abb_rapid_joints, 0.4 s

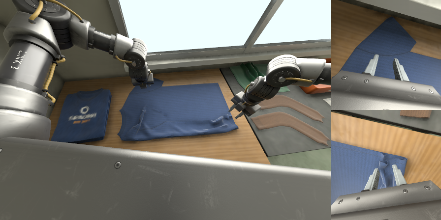R joints 97 51 -115 118 -71 -5 28, 440 -343 75, 0 0 -100, -80 -60 0, 38. L joints 101 18 -121 106 -66 -23 10, 576 180 96, 42 10 -90, 23 -97 -1, 41. Torso joints 733. Base. Head 6 60. Camera 116 7 612, 49 5 -87, 10 -99 0
T_ROB_R: MoveAbsJ [97.2,50.6,-114.8,117.6,-70.8,-4.6,28.4], vmax, fine, tool0;
T_ROB_R: g_MoveTo 37.6;
T_ROB_L: MoveAbsJ [100.9,18.0,-120.9,106.3,-65.5,-22.9,10.1], vmax, fine, tool0;
T_ROB_L: g_MoveTo 41.4;
Set_torso [733.5];
Set_base [0.0,0.0,0.0];
Set_head [5.8,60.2];

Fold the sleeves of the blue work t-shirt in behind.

T_ROB_R: MoveAbsJ [97.1,50.5,-113.7,116.8,-71.5,-3.9,42.2], vmax, fine, tool0;
T_ROB_R: g_MoveTo 42.6;
T_ROB_L: MoveAbsJ [101.5,17.3,-122.4,104.8,-64.2,-27.2,9.5], vmax, fine, tool0;
T_ROB_L: g_MoveTo 48.8;
Set_head [5.6,60.2];
